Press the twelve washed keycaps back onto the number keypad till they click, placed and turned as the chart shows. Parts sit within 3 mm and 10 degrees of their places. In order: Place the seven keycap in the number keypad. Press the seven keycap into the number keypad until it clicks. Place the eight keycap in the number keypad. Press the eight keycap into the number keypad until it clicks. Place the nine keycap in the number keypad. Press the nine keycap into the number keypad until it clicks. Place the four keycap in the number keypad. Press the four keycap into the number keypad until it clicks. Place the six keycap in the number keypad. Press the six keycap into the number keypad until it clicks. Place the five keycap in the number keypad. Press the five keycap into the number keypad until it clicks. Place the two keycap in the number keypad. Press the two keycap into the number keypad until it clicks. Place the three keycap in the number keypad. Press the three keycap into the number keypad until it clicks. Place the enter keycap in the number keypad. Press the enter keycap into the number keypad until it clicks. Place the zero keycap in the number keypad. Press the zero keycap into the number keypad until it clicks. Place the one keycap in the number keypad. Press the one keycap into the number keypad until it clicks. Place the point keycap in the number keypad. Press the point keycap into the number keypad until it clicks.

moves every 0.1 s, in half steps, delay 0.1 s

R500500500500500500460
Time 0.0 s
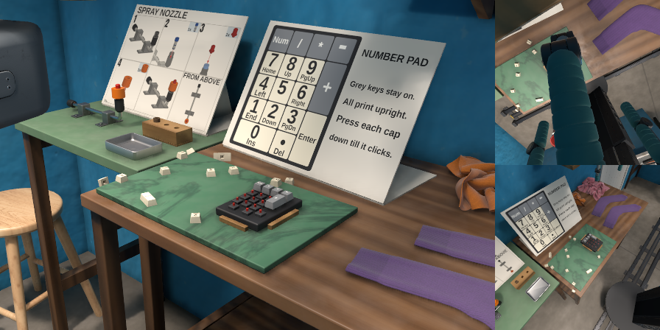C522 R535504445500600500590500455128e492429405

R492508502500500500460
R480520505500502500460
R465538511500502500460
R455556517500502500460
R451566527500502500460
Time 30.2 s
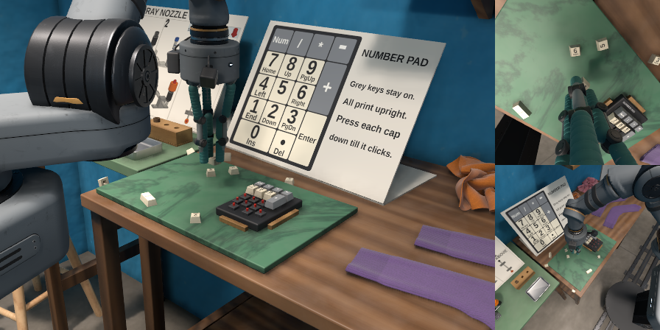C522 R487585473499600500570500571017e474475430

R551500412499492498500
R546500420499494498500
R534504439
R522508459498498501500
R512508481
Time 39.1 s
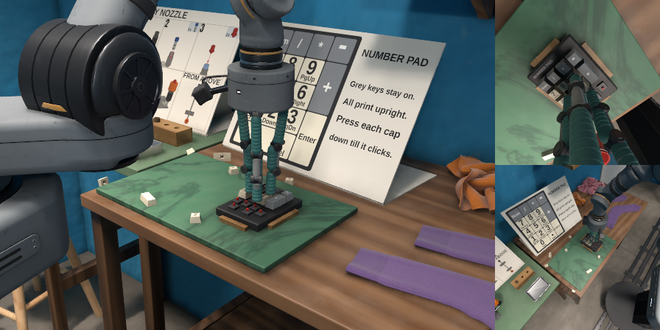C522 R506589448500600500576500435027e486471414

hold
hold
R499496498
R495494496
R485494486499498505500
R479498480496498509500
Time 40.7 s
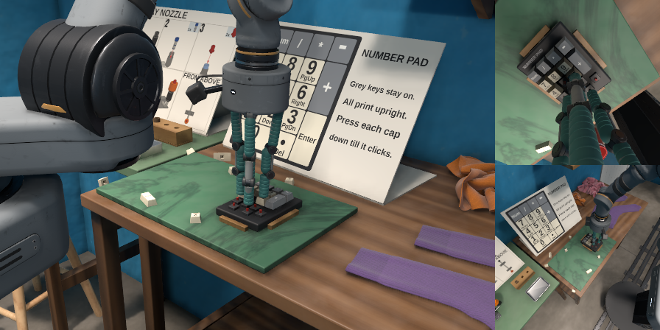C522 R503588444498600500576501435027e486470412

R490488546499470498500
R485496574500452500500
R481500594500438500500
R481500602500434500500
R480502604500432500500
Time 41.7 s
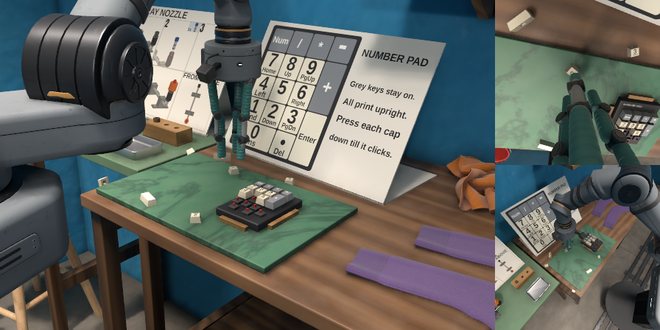C522 R494587487500600499596501528027e478482440

hold
hold
hold
R497514499502500499500
R495526499
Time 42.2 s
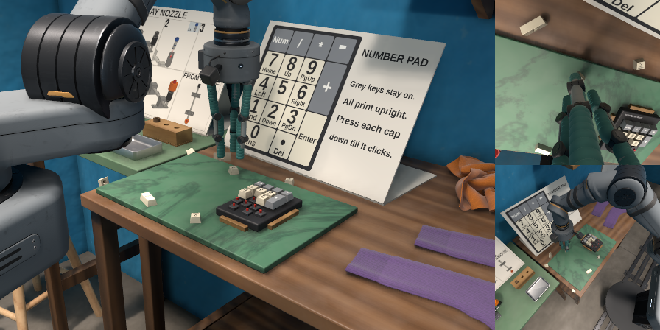C522 R494588490500600500594500533027e478484442

R496528498
R497524499
R499518498
R500512500500502500487
R500506500
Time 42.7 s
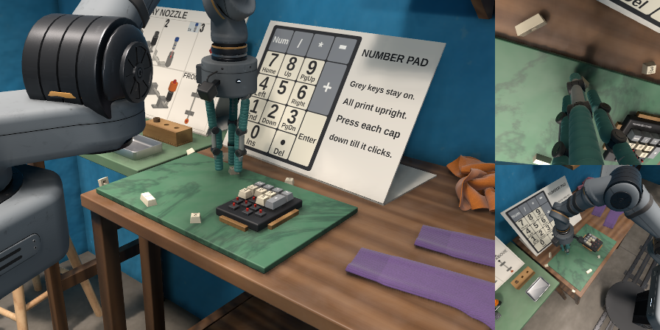C522 R493595489500600500595500532025e478487444

hold
R500502500
hold
hold
R500488500
R501474497500502500506
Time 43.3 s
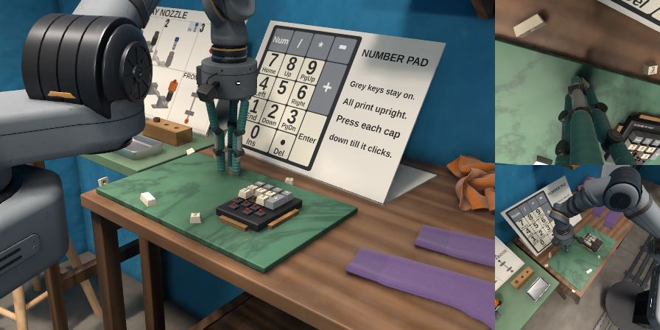C522 R493595489500600500595500532017e478487444

R502460492500514500500
R504456484500532500500
R509466472500556500500
R512482461498574501500
R516494456498584501500
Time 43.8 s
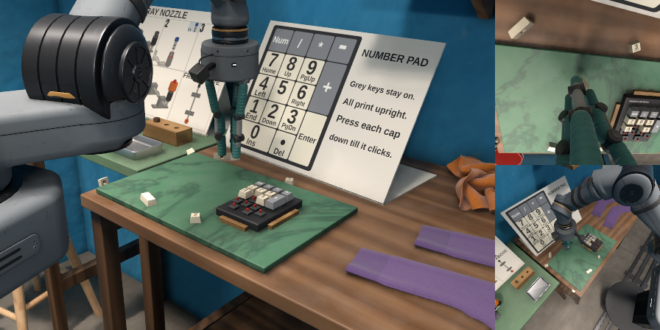C522 R494586486500600501600500508017e478480439

R515500454498588501500e511486468
R515500454500590500500e511488468
R516498451500592500500e509484467
R514500452500592500500e508484470
R515500454498590501500
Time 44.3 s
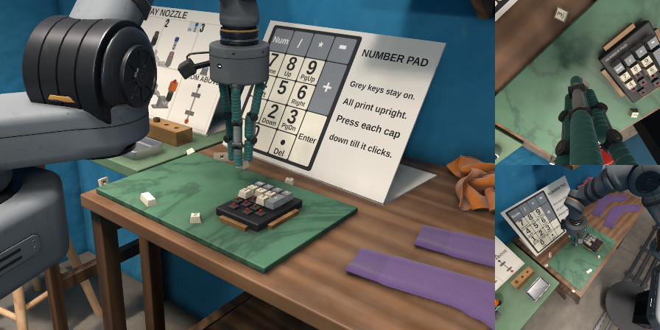C522 R498585473500600501572500431017e480476430

R514500452498590501500
R514500452498590501500
R515500454500590500500
R515500454499590498500
R513500455497586499500
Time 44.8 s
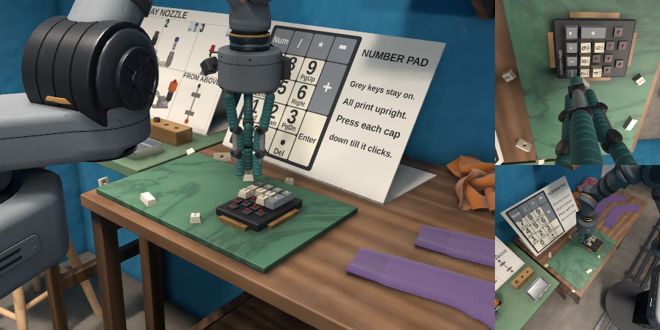C522 R502585460500600500495500400017e483471422

R512500461498578501500
R511504471500558500500
R507508480500538500500
R504506491500520500500
R501502497
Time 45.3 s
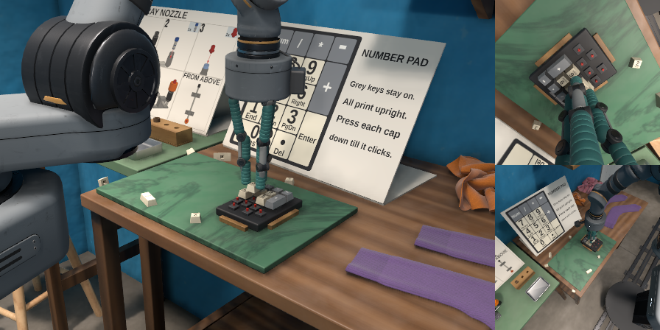C522 R505586450500600500435500424017e484469417

hold
hold
hold
R499504503499498498500
R499506503
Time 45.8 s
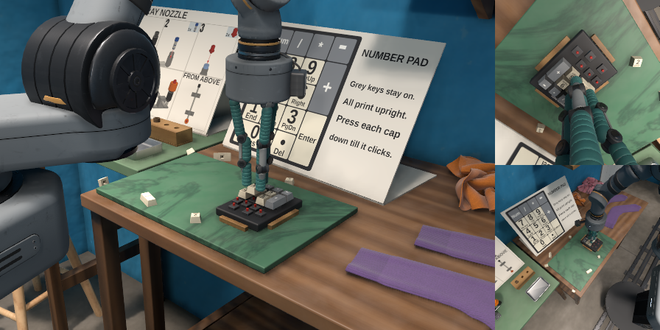C522 R505587450500600500435500424017e484469417

R499510503
R499512503
R500508500
R500504500500500500510
R500502500
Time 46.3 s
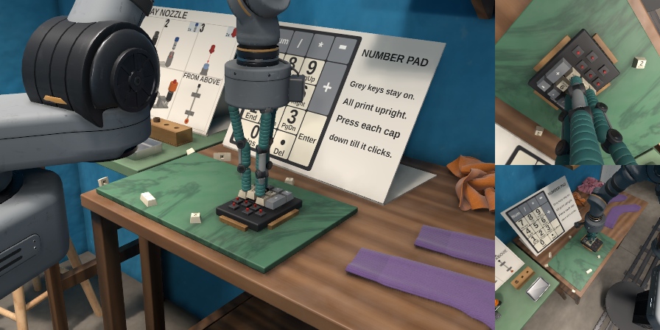C522 R505589451500600500435500424017e485470419

hold
hold
hold
hold
R498496501
R496494505
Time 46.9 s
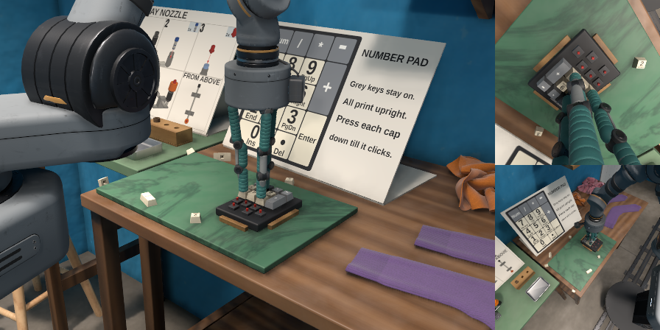C522 R505589451500600500435500424027e485470419

R487494514505500501500
R483498522509500504500
R487504514506500503500
R496510505
R501510502
